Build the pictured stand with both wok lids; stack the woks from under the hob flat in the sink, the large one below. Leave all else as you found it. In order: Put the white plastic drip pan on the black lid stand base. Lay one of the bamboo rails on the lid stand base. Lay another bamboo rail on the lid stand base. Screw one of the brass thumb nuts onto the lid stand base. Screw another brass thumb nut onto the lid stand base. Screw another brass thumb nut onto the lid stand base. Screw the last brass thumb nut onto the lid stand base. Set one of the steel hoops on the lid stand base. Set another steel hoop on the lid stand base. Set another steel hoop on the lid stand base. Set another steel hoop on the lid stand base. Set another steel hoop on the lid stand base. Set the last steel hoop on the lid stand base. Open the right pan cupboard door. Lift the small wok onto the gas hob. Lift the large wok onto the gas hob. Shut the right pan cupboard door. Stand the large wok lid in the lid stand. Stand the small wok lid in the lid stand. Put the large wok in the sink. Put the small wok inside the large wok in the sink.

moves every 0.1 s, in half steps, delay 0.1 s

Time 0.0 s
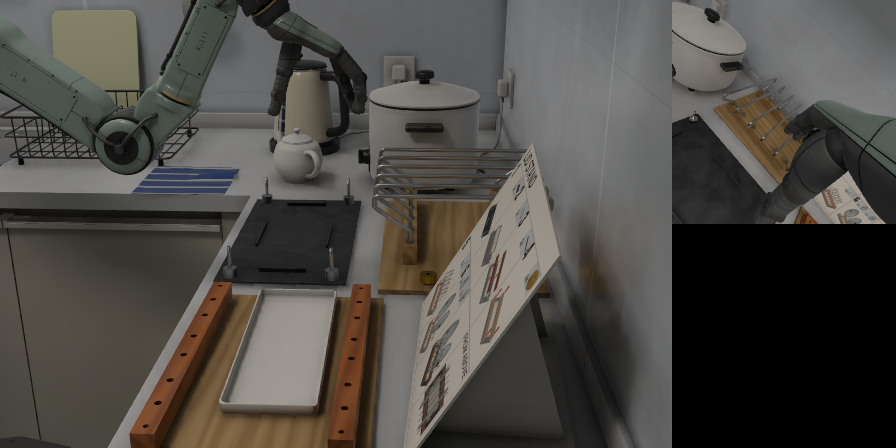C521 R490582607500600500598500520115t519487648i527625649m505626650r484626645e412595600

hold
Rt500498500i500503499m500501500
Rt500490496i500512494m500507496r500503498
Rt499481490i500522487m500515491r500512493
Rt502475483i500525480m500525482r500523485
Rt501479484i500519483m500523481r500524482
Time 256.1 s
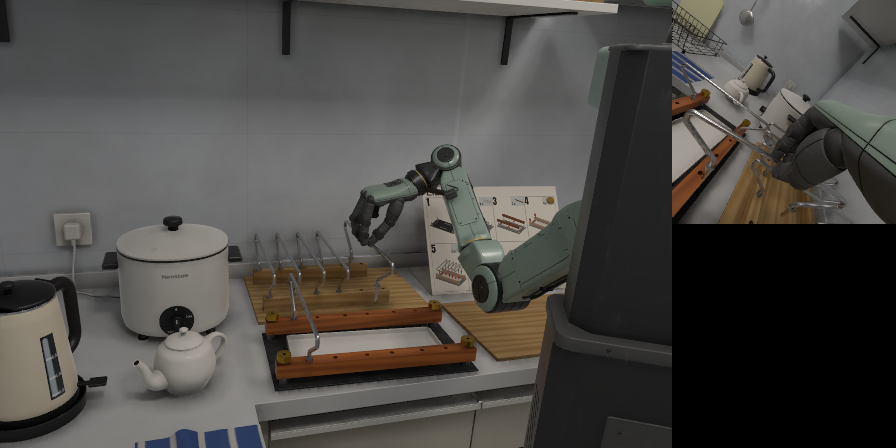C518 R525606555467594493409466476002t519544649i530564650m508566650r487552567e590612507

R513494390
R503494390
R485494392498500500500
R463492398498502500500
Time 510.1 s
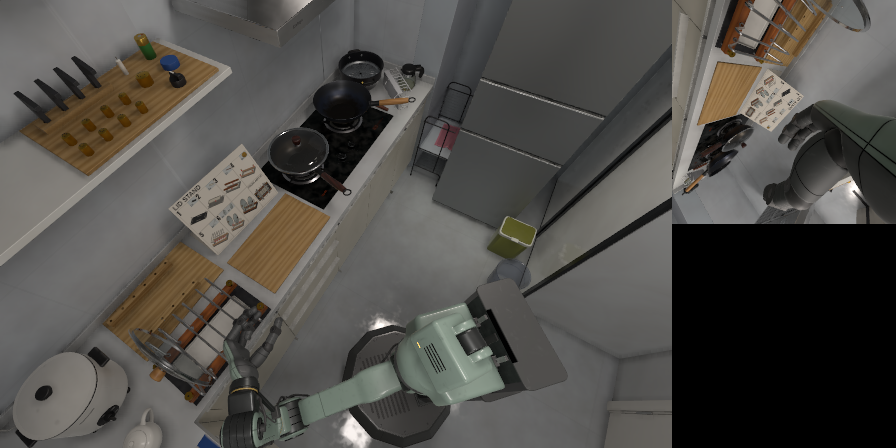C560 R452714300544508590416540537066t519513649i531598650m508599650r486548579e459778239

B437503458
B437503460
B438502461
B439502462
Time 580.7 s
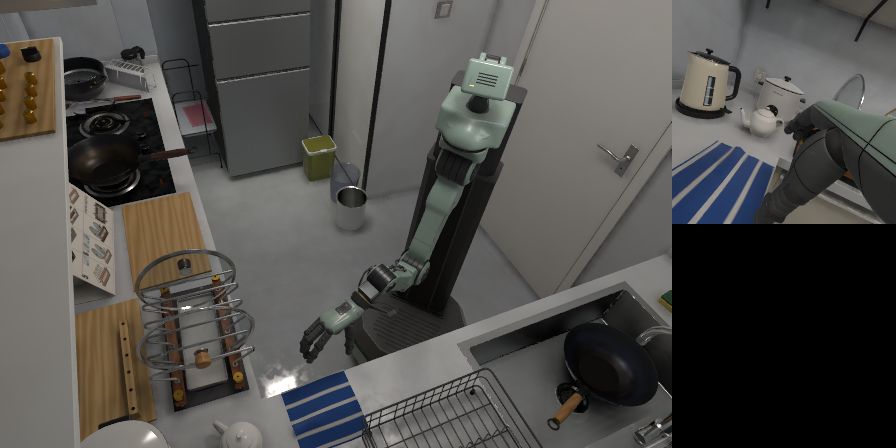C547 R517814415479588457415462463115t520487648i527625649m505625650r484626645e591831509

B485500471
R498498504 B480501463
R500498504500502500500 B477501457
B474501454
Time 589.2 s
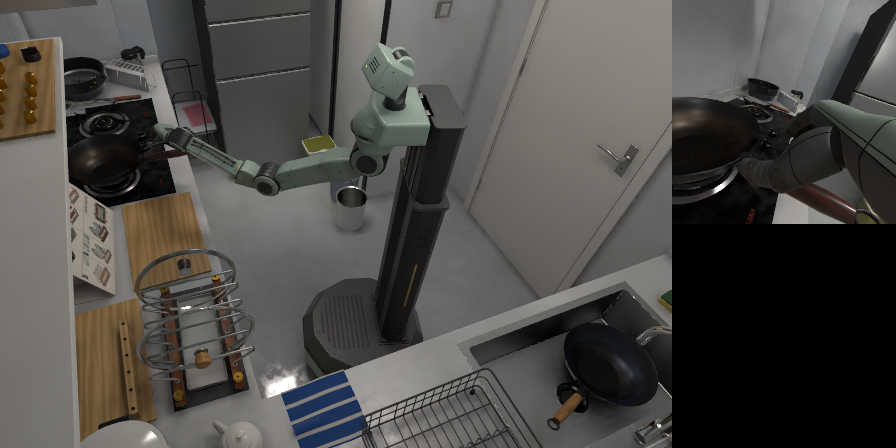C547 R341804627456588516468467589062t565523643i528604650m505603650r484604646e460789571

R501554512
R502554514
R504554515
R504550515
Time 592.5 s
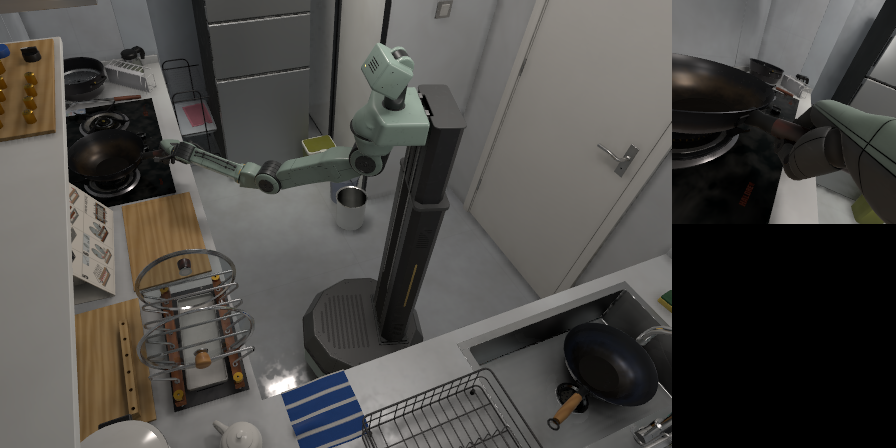C547 R342828634462591514465471589000t540576632i527583651m506561645r484561641e461789575

Rt502512492i501486497m501488492r502488493
R500492498501500510500i501486496m500488491r501488492
R502496498i501486496m500489491r501489491
Rt503513491i501486495m500490490r500489491
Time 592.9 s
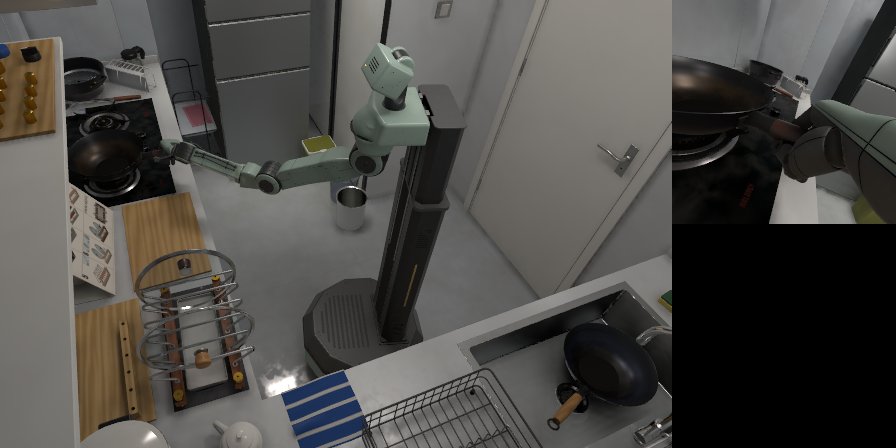C547 R342828634461591515466471589000t541573634i528576649m506548636r486547633e461790575

Ri501486495m500490490r500490491
Rm501491489r502491490
Rt502513492i500486495m501492490r502491490
Rt502512492m501493490r502492489
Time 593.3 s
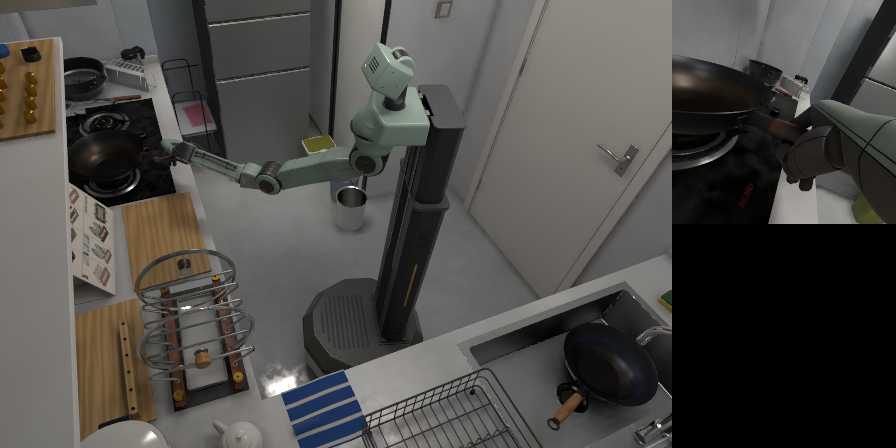C547 R342828634461591515466471589000t543573635i530574647m507536623r487534620e461790575

Rm500493489r501495491
Rt510513490m499498494r501497493
Rt507513491m499500495r500499495
Rt503513491m499502498r500500495
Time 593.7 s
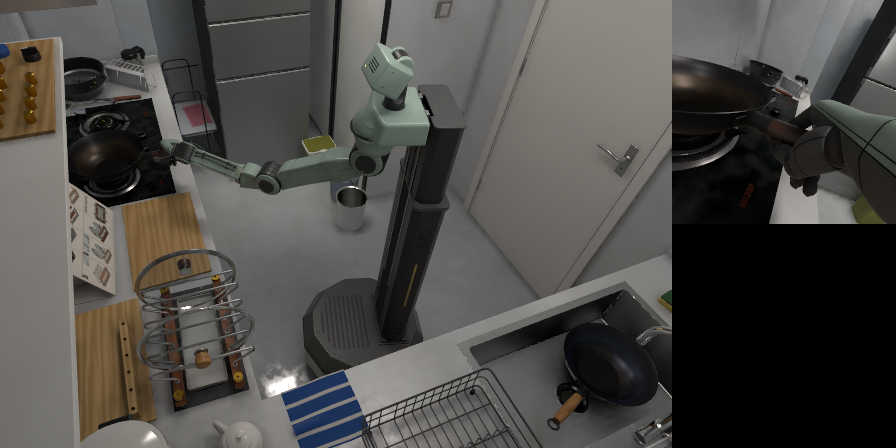C547 R342827634461591515466471589000t547571635i531570646m507530612r489528609e461790575

Ri499492497m500502497r500500496
Rt501514491m500501496r500500496
Rt501513492m501501496r500500495
Rt498517486i496489495m501504499r499504500
Rt497523480i496487494m500501495r500501496
Ri497488494m500500494r500500495
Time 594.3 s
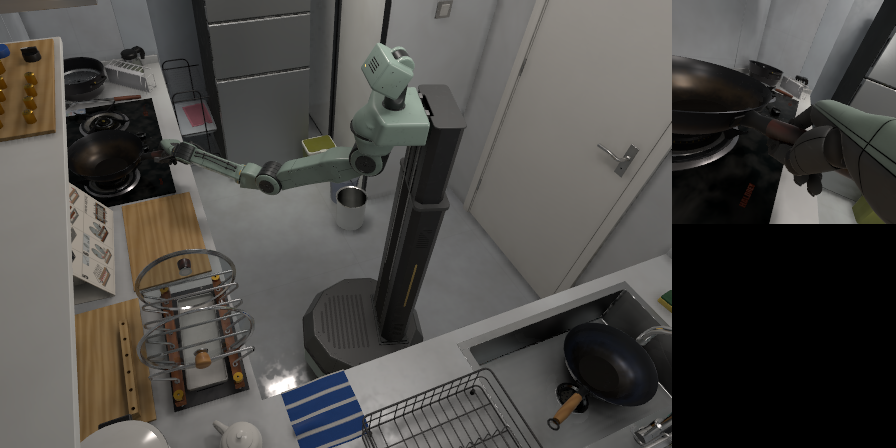C547 R342827634460591515466471589000t547572636i530567645m507533607r489528602e461790575

R502496500t498521482m500499494r501499493
Ri499491496m500500495r500500495
Rt498521483i499490496m500501496r500501496
Ri499489495m500501496r500501496
Rm500501496r500501496
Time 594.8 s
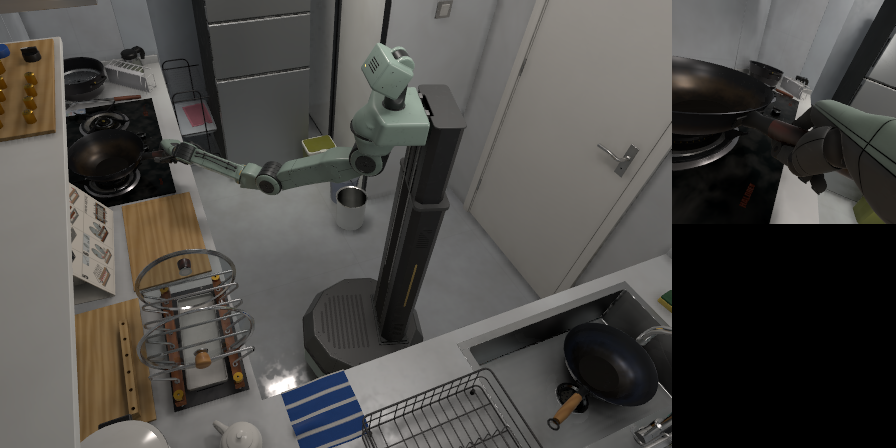C547 R342828634460590514465470589000t542575634i527565643m507534598r489529594e462790575

Rt499520483m500501496r500501496
Ri500488494m500502496r500502496
Rm500502496r500502496
Rm500501496r500502496
Rm500501495r499502496
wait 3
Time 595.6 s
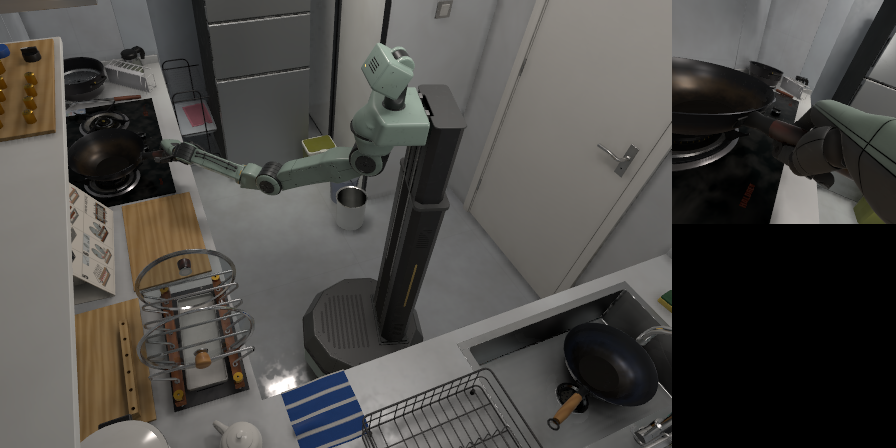C547 R342828634460590515466470589000t540575633i525564642m507537593r488534584e462791575

R500480500501500508500
R498468500501500512500
R498460500499500514500
R498452498500500518500t508520481r500502497
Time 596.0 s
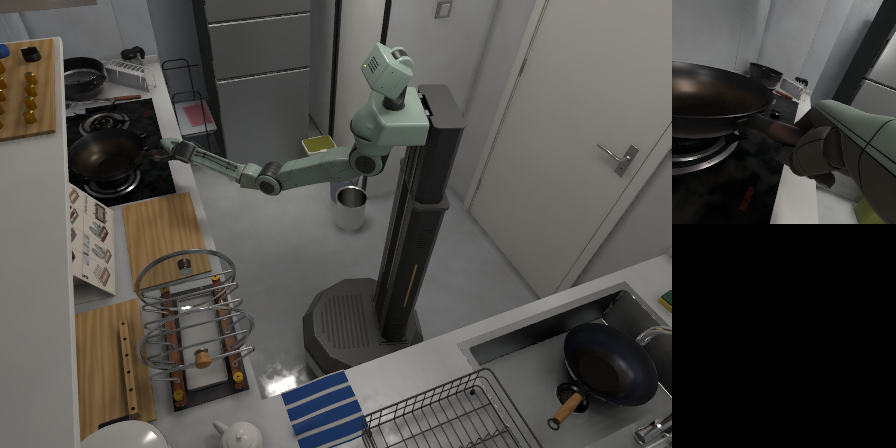C547 R342825634459590514466470589000t539574634i525563642m506537593r488534584e462791575

R498444498
R502438498500500522500r500502497
R504442500500500520500t507521481r500502497
R504444500500500514500r500502497
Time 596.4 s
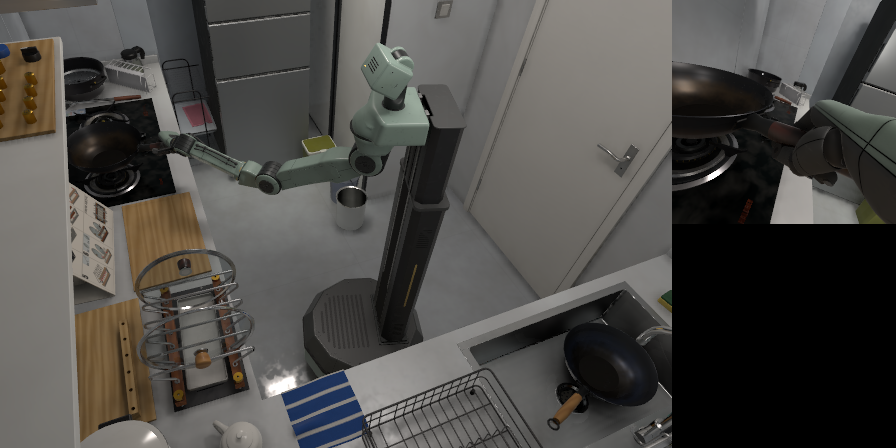C547 R342816634456589514467470589000t541574634i525562641m507537593r488536580e462790575

R502448498501500512500i501489494r500503497
R502448498501500512500
R504448498501500512500t511521480r500503497
R504452500502500516500r500502496
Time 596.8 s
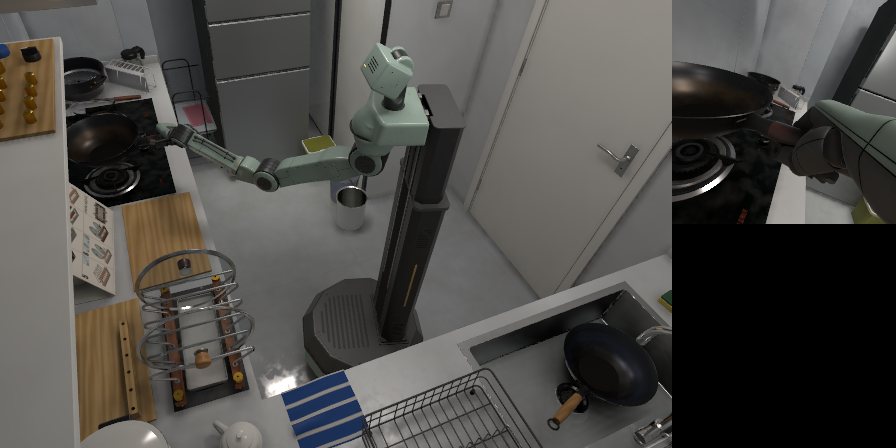C547 R342806634459590514466471589000t541573635i526561641m507537593r488538579e460787575

R502466500
R502482500500500520500i500490494r499502495
Rt509521480
Rm500500497
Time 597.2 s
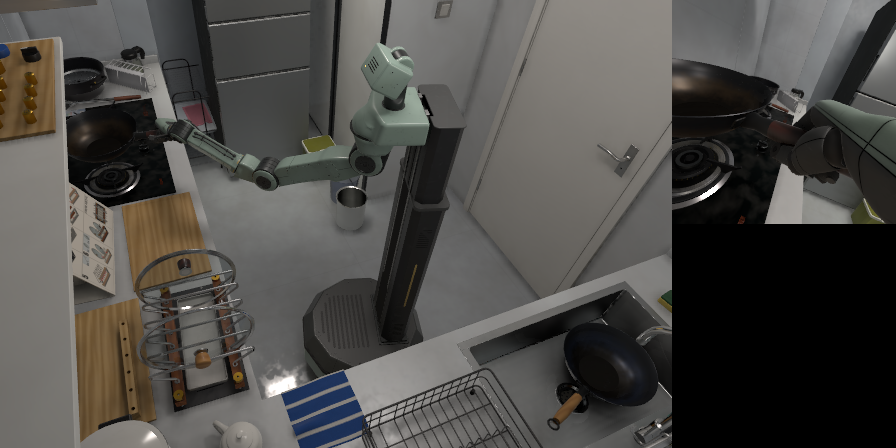C547 R342802634457589514466470589000t543574634i525558638m507537591r487538578e459786576

R502488498
R502486498500500518500
R502482500496500520500
R504476504490500519500
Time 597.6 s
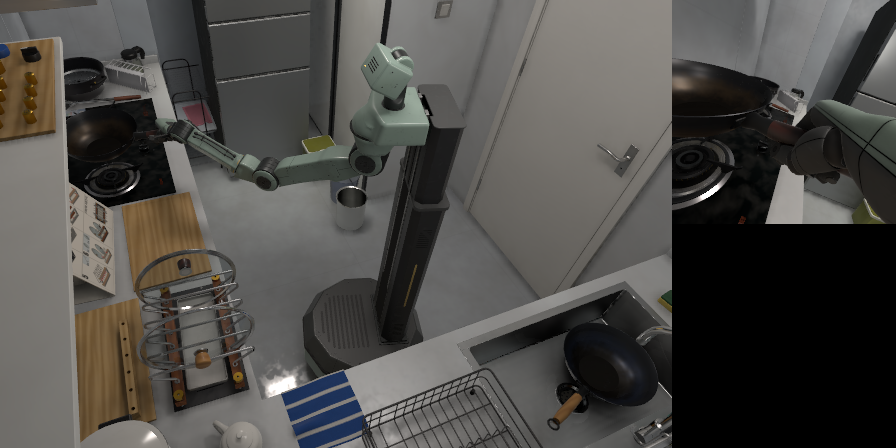C547 R342802634457589514466470589000t543574634i525556637m507537590r487538578e459786576

R503472506490500519500
R504480502
Rt511521479r500503497
Rt511520480r501503497
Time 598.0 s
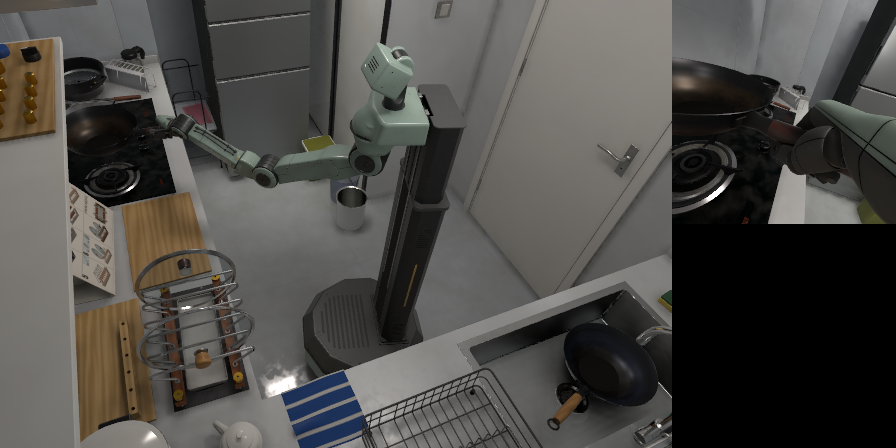C547 R342800635456589509467474591000t543575633i525556637m507537590r487538578e459784577

hold
Ri501493496r501503497
Ri502493495m500501498
R506492501t510520480m500501498r500502496
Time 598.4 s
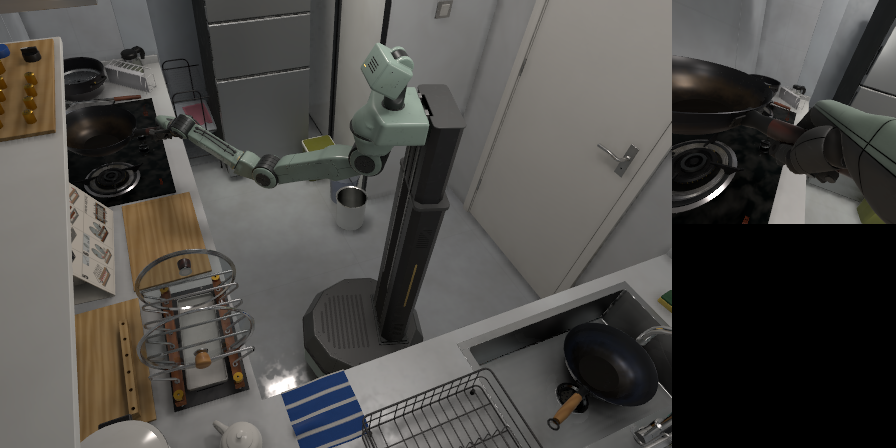C547 R342800634456589509467474591000t545575633i525554636m507537589r488538578e459785577

hold
hold
hold
hold
R502478498e500486500
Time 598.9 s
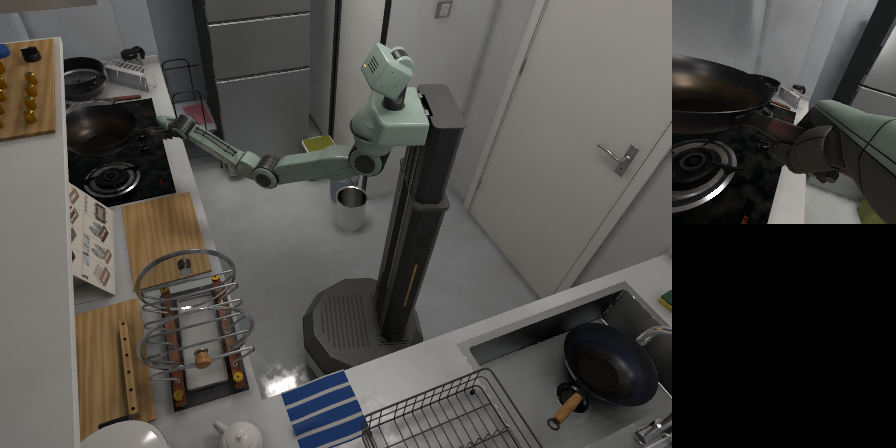C547 R342800634456589509467474591000t546575633i526553634m507538587r488538578e459785577

R502460498e500468500
R504442498e502460500
R506440499e504464500
R506444499e504464500
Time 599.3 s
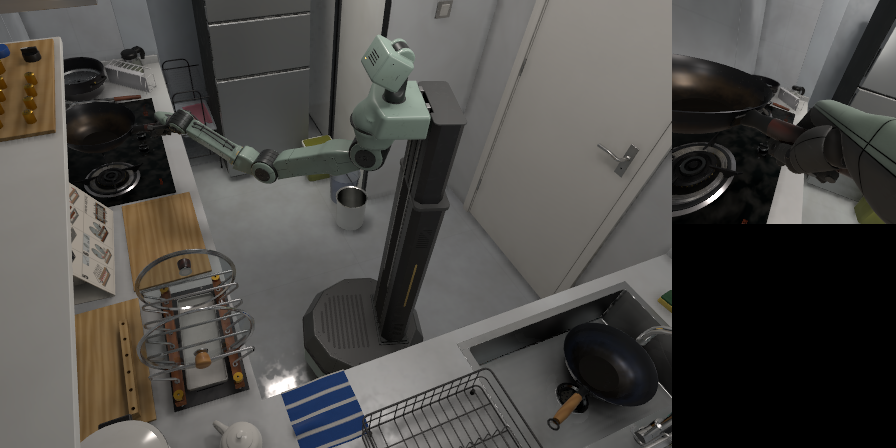C547 R342794634457590509467475591000t546575633i526553634m507538587r488538578e459777577

R504452498e504472500
R504466498e502488500
Re502502500
Re500516500
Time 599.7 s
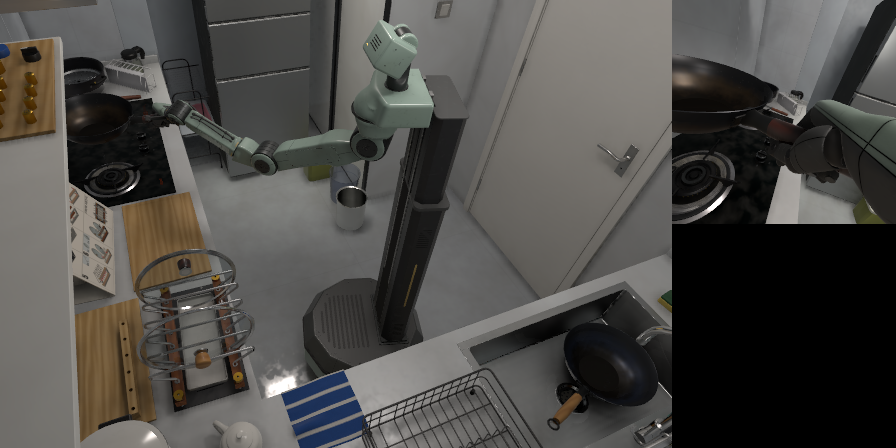C547 R342785634456589509467475591000t546575633i526553634m507538587r488538578e459768577

Re500520502
Re498516502
Re498516502
hold
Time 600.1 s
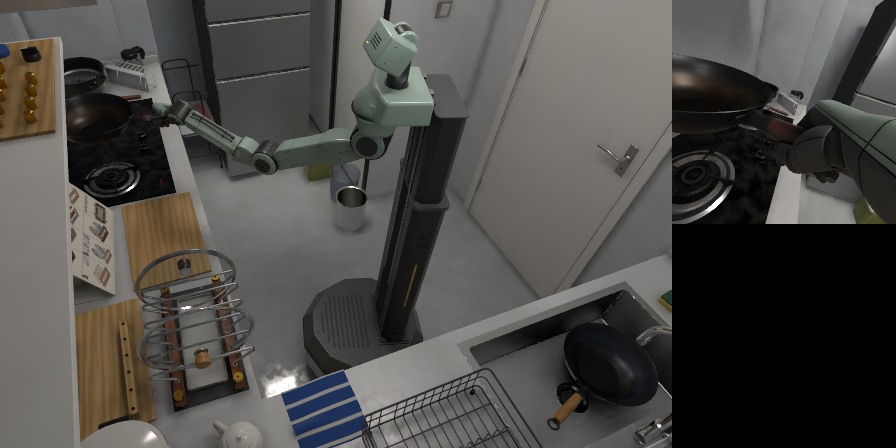C547 R342786634456590509467475591000t546575633i526553634m507538587r488538578e459768577

hold
B499500501
B494500504
B487500508
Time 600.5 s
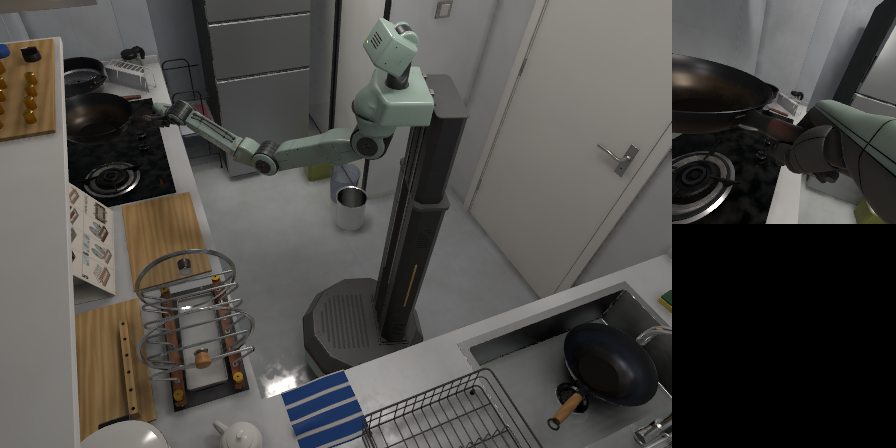C547 R342786634456589509467474591000t546575633i526553634m507538587r488538578e460769577

B479500513
B471500518
B464499523
B458499528
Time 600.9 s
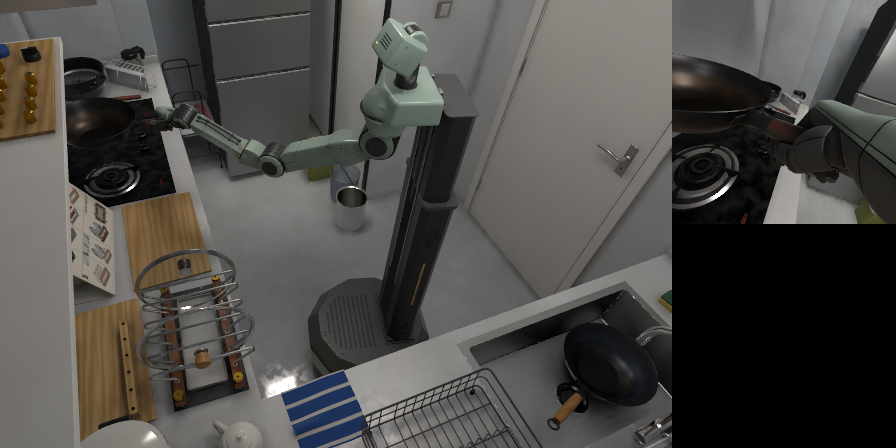C547 R347786627456589507464475590000t546575633i526553634m507538587r488538578e467769574

R504488496 B452499530
R504488498 B448498532
R506488501500500518500 B444498536
B441498536
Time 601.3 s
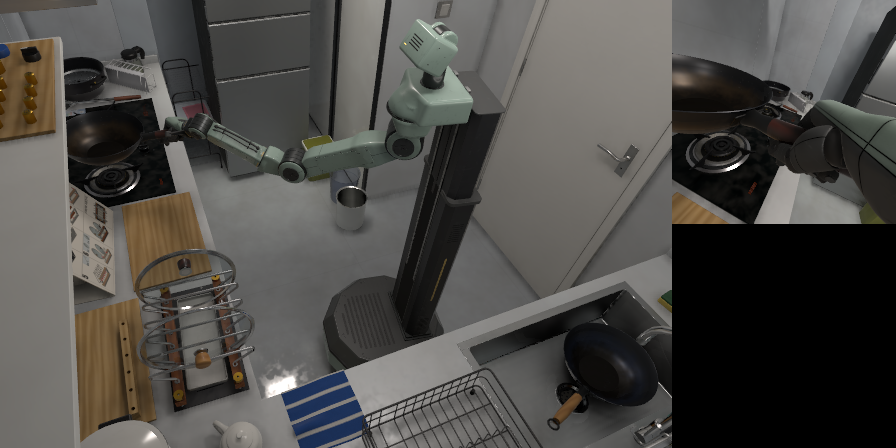C547 R362786609455589503455475586000t546575633i526553634m507538587r488538578e486769568

B439498537
B438498539
R502488500 B438498539
B439498538
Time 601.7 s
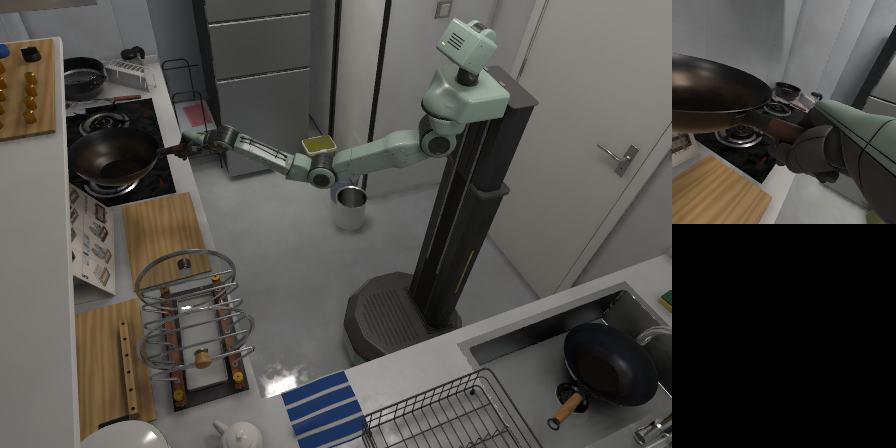C547 R383786590455589498446474580000t547575633i526553634m507538587r488538578e511769563

B441498537
B444498535
B448498533
B453498529
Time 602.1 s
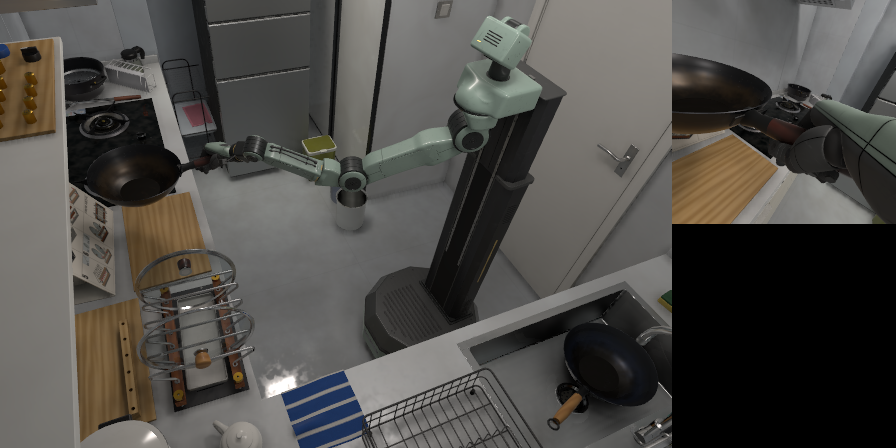C547 R406785572455589493437474573000t547575633i526553634m507538587r488538578e536769561

B459499525
B465499520
R500492504 B471499518
R500492504 B479499513
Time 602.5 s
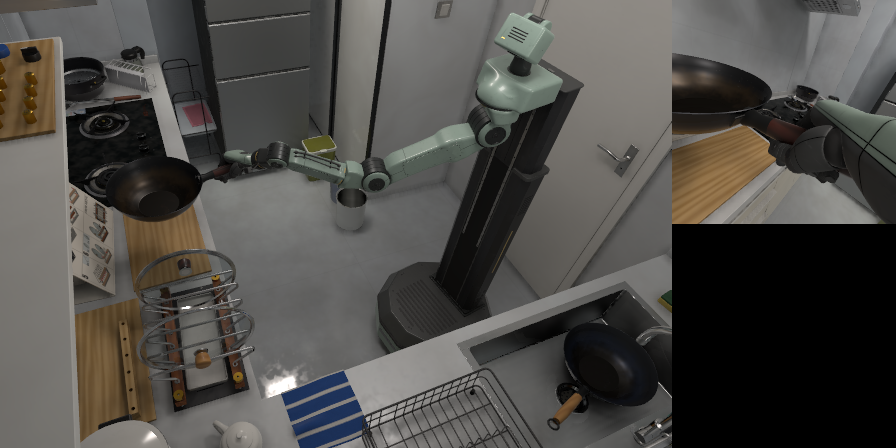C547 R423785562456589489431474567000t547575633i526553634m507538587r488538578e554769561

B487499507
B494499503
hold
hold
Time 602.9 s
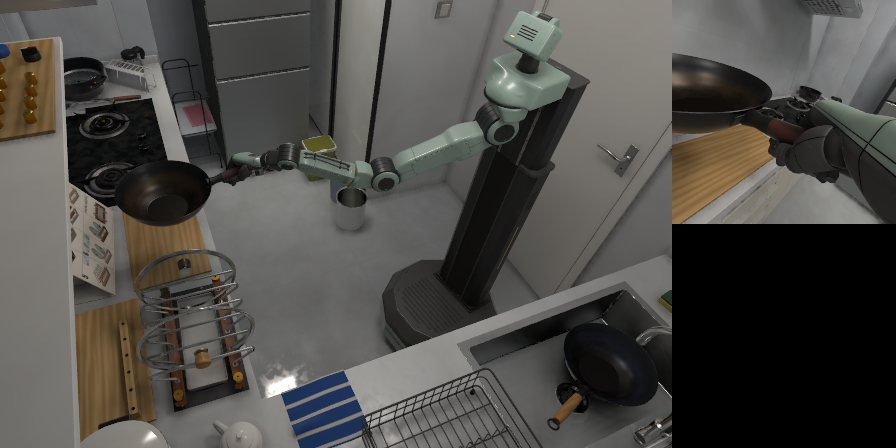C547 R429785560456589488429473566000t547575633i526552634m507538587r488538578e560769562

hold
hold
R506486501
hold
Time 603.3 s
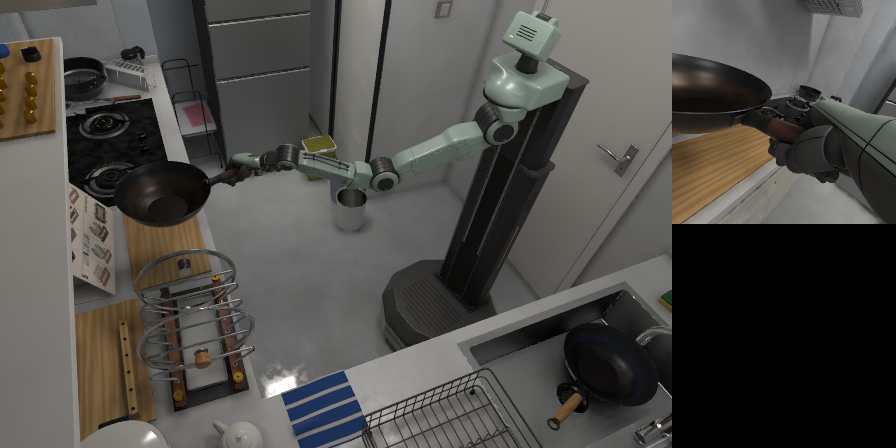C547 R429786560456589488429474566000t547575633i526552634m507538587r488538578e560769562

hold
R534480502493498513500e510538501 B500500500
R562470501493494513500e524562505
R580464501492492515500e531572507
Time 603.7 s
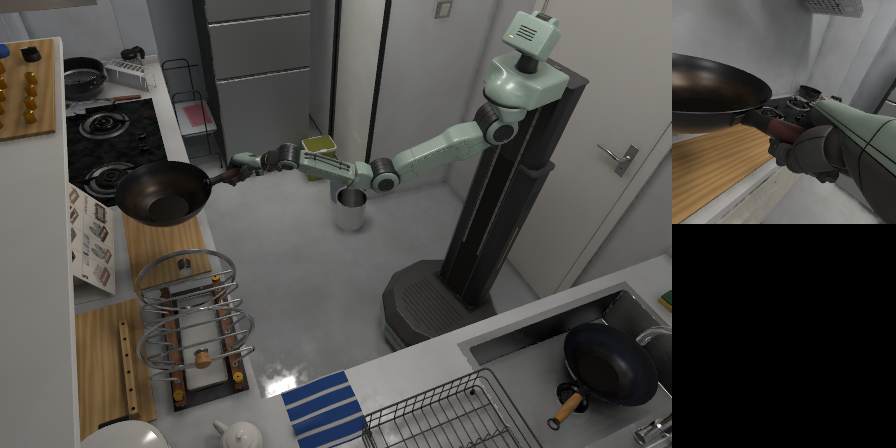C547 R431785560457589488429474566000t547575633i526552634m507538587r488538578e561771562

R586462501492490515500e533570510
R590462502490488515500e535564512
R594464502490486515500e535558512
R600464503492484515500
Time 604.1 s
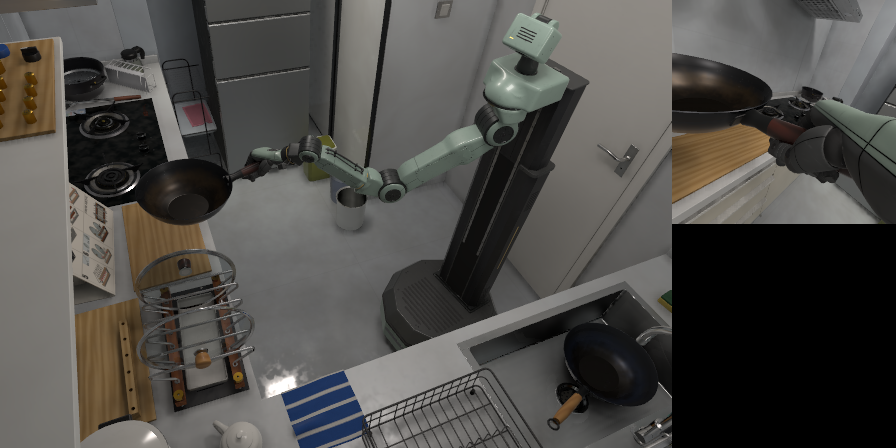C547 R449779560458589485425475561000t547575633i526552634m507538587r488538578e569784564

R605464499492484515500
R605466495491480513500
R604470491491478511500
R602476487493474511500
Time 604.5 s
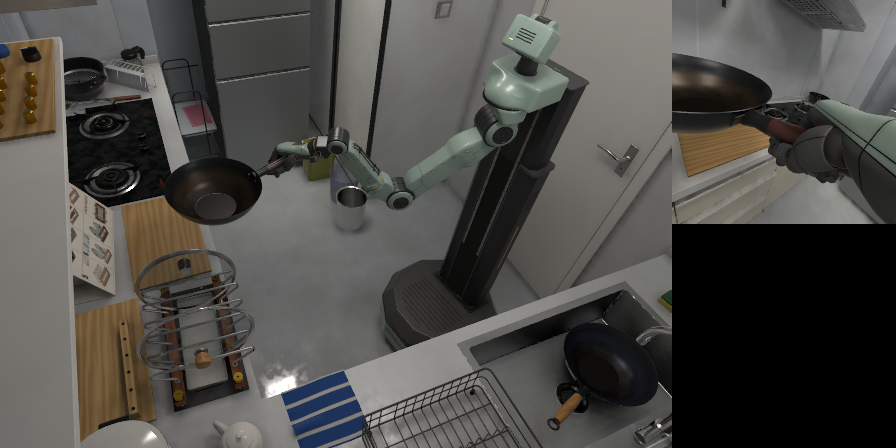C547 R470772559458588480419473552000t547575633i526552634m507538587r488538578e578795566

R601482481493472511500
R595488476495470510500
R590494471495468510500
R582500467493466507500
